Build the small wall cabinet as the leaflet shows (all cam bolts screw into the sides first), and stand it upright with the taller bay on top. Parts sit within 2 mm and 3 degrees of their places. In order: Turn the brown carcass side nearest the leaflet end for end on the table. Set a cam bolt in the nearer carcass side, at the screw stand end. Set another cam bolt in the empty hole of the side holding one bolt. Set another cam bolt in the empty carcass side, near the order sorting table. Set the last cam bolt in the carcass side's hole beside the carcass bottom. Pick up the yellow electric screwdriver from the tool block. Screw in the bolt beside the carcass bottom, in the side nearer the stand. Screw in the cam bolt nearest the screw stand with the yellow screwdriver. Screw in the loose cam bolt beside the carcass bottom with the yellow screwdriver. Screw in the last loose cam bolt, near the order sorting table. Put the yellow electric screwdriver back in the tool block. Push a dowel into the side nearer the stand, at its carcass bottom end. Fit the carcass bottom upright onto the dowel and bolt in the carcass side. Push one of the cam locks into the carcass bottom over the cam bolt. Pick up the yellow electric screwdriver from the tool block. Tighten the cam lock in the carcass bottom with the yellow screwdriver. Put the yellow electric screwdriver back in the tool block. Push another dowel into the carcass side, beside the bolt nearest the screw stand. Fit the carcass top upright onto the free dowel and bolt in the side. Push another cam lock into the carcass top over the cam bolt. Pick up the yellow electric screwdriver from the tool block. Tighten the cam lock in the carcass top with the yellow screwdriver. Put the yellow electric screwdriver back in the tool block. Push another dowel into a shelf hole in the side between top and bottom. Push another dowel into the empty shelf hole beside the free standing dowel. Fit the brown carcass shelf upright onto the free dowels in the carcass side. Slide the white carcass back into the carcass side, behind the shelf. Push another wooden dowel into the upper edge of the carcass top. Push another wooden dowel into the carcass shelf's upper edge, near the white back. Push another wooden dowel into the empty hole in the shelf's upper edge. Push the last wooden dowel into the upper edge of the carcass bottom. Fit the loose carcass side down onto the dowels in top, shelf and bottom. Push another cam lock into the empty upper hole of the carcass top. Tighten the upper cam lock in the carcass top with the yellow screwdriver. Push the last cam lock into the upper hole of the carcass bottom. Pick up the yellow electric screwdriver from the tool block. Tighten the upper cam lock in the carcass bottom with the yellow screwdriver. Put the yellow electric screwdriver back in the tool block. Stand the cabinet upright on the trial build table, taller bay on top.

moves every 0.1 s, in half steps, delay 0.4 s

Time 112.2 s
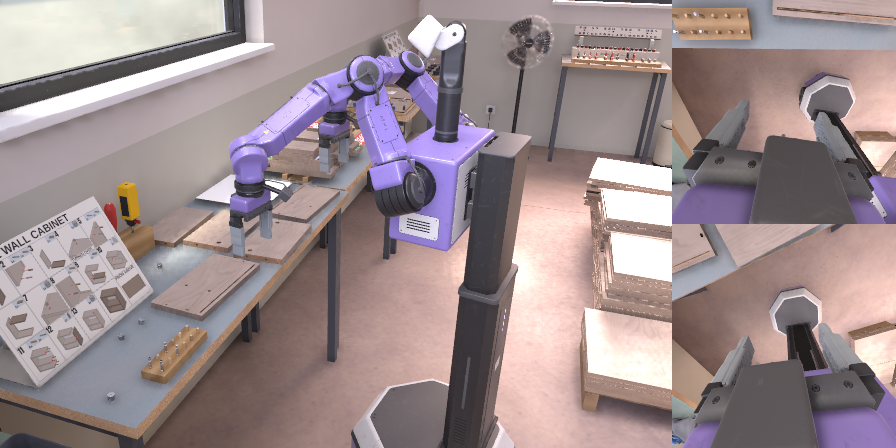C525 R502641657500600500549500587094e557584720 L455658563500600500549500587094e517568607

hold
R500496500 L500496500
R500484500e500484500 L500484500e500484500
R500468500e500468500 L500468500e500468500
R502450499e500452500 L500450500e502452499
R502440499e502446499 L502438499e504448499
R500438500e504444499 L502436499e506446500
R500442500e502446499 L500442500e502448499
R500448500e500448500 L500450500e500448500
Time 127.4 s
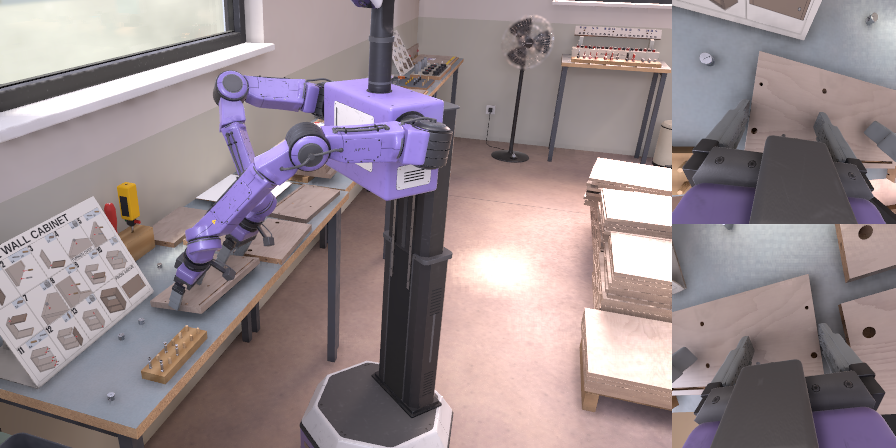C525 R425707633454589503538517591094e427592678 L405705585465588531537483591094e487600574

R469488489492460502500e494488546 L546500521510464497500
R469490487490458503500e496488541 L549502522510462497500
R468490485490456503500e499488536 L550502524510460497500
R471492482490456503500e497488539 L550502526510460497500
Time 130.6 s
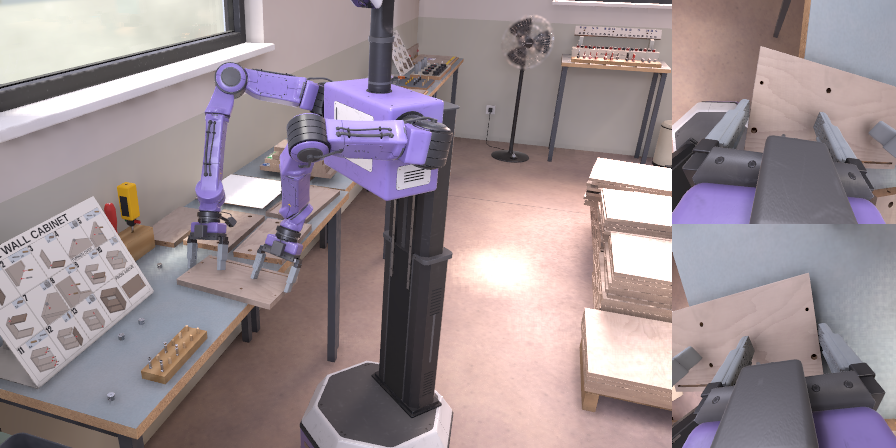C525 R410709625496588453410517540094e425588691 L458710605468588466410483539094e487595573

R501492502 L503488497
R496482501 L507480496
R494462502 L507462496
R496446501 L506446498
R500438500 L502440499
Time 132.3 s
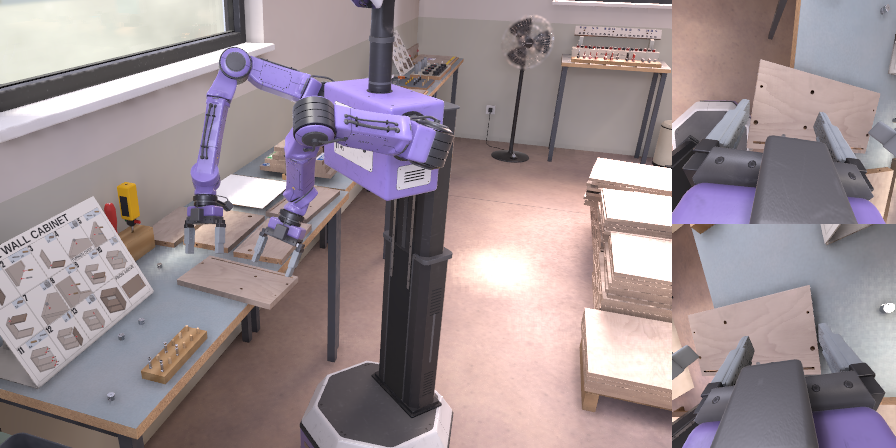C525 R410697626500588452410522539094e428578693 L460697604465588467411478539094e490585569

R558444503496568474500 L417464455552554532500
R558462505495572472500 L424454457549560531500
R557480509495574472500 L433446460545564530500
R557490507495574470500 L442444464539568530500
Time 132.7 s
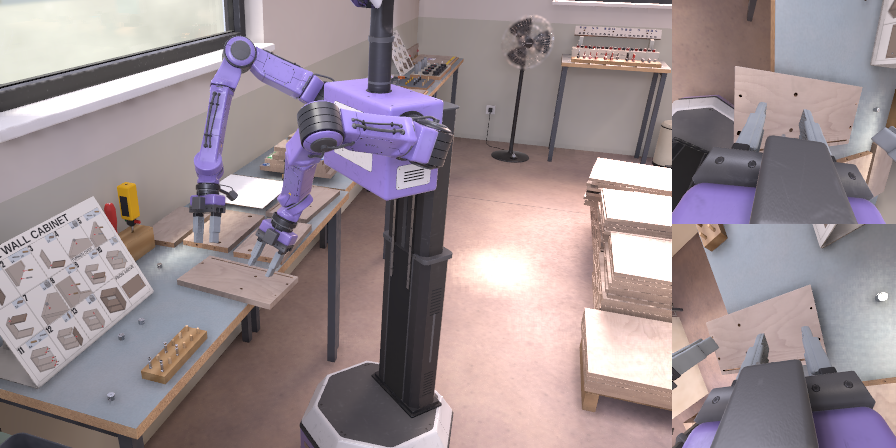C525 R414685626497587451421528554044e434566695 L448695600451587493422460548044e498586552

R557502509495574470500e489516537 L456448472532572528500
R557510507495574470500e477538547 L466456479522578524500
R557522509495574472500e468562550 L477470493512580519500
R557534509495572472500e463580541 L483486505502582514500
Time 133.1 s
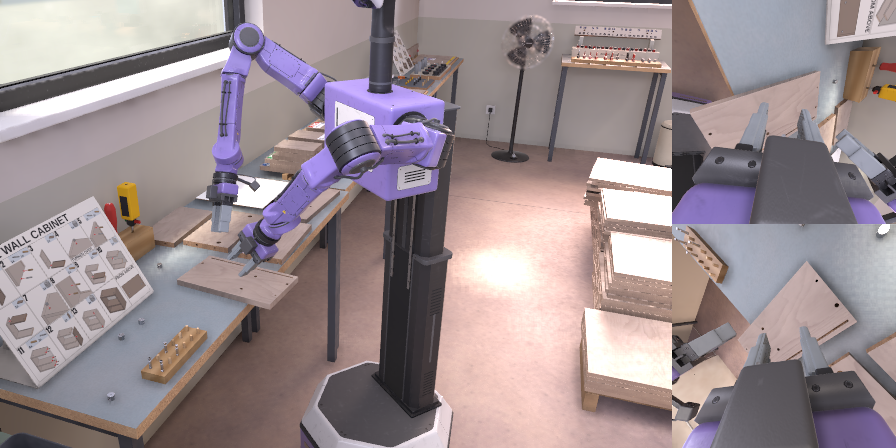C525 R423680627491587451452539579044e437561697 L437688594442575531447436556044e511589536

R554558510496568474500e456600526 L487504519492582507500
R547576508497560476500e457614509 L490522528482580502500
R533582506497542484500e465606496 L491542537472576496500
R518572503497524490500 L492560540462572491500
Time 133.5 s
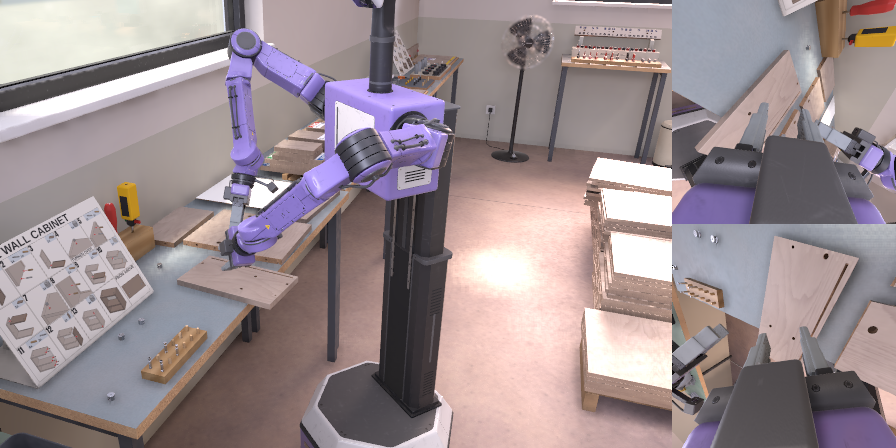C525 R433682628485588455499546589044e434567704 L431681591455562564485424563044e516591532

R509546501 L493568538453562485500
L493568532450552482500
L496556520455538483500
R500500500 L499540509464526486500
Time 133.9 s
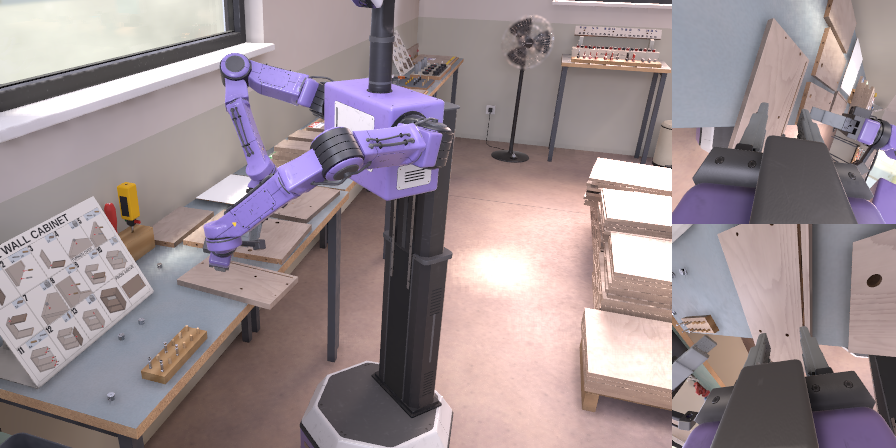C525 R441695630481589459534545583044e427585707 L429686596487570571517432571044e503594543

L501522502476514491500
hold
hold
hold
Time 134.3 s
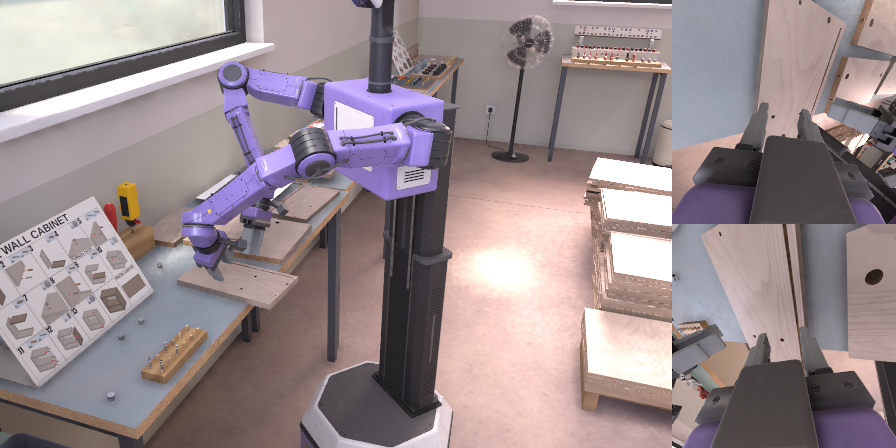C525 R441699630481589458536546581044e425591706 L428697601515586549535449579044e490601564

hold
R502520499 L501522497
R501540497 L501540497
R501548497500502500500 L501550497
R499542498 L499544498501498502500
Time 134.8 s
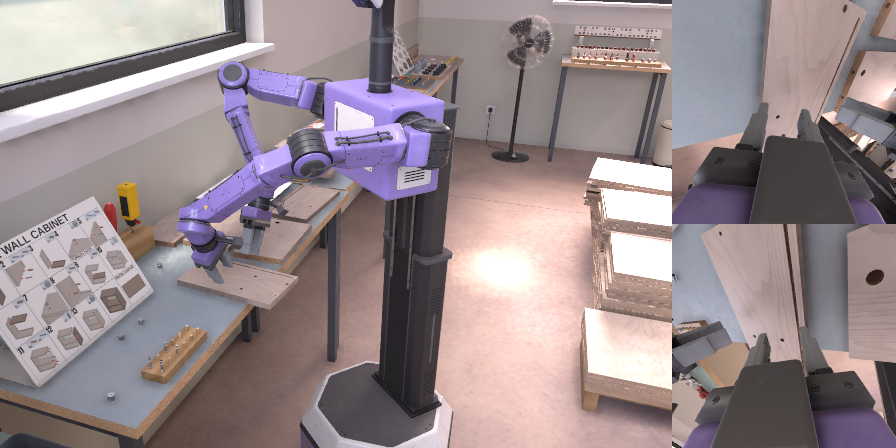C525 R441699630482589458536545581044e425591706 L428699601519589541536454581044e487604570

R500534500 L500536500
R500528500 L503530501
R498520494 L502520506
R496512489 L506512511
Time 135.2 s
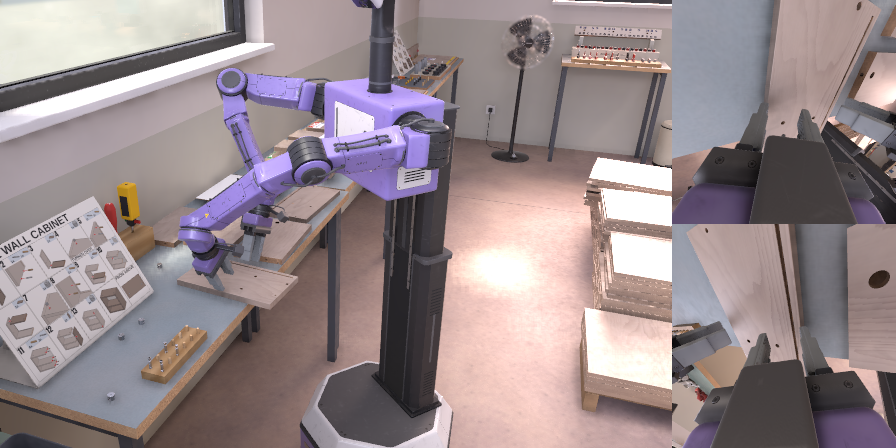C525 R441705629481589459536545581044e424595704 L428705600519589542536454581044e487608571

R493504483 L505504515
R493502483 L507502517
R491498484 L507502517
R491498484
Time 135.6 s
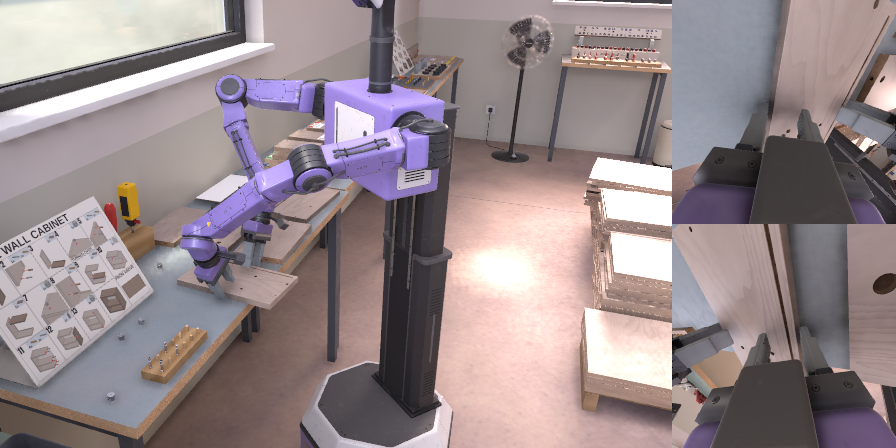C525 R441710629481589458537546581044e424600703 L429710601518589542536454581044e488613572

hold
hold
R490494482 L508498518
R489490478 L509492522
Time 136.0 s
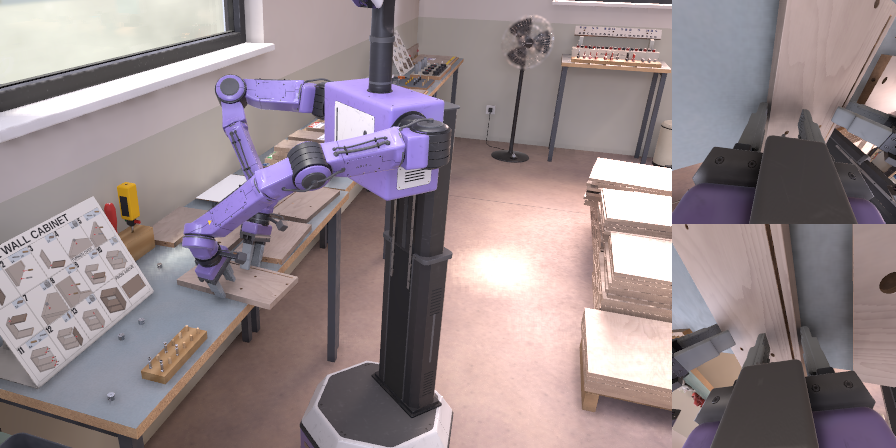C525 R441710628482590460537544582046e424599700 L429710602517590540537456582046e487612573

R489480478 L509484522505500496500
R490472480 L511478522
R492474482493498504507 L512482524507500496507
hold
